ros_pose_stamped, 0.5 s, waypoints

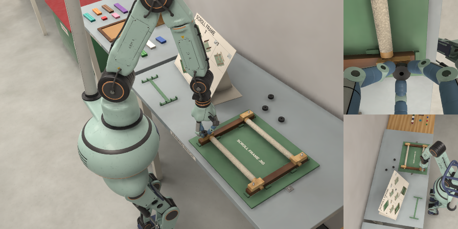R 240 -192 69, 0 -1 -100, -83 56 -1, 22, tips 0 -17 146, 17 10 146, -17 10 146. Base. Camera -298 -1017 1047, 33 67 -66, 86 -51 -10
pose: {position: {x: 0.2396, y: -0.1923, z: 0.0688}, orientation: {x: 0.470, y: -0.882, z: 0.005, w: 0.000}}
gripper: {position: 0.0216}
thumb: {thumb_x: 0.0000, thumb_y: -0.0174, thumb_z: 0.1464}
index: {index_x: 0.0169, index_y: 0.0099, index_z: 0.1460}
middle: {middle_x: -0.0167, middle_y: 0.0099, middle_z: 0.1456}
base: {forward: 0.0000, left: 0.0000, turn_left: 0.000}

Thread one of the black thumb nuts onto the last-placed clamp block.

pose: {position: {x: 0.2385, y: -0.1918, z: 0.0679}, orientation: {x: 0.461, y: -0.887, z: 0.004, w: 0.000}}
gripper: {position: 0.0276}
thumb: {thumb_x: 0.0000, thumb_y: -0.0209, thumb_z: 0.1468}
index: {index_x: 0.0190, index_y: 0.0109, index_z: 0.1461}
middle: {middle_x: -0.0188, middle_y: 0.0109, middle_z: 0.1456}
